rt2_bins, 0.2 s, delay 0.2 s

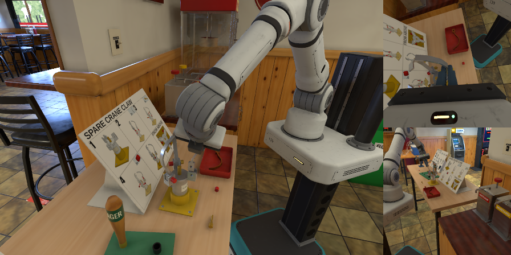R 572 118 1116, -25 -58 -77, -81 56 -16, 4. Base. Camera 751 558 1423, -29 -84 -46, -95 32 1

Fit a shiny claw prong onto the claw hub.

0 129 130 126 121 132 128 255 128 128 128
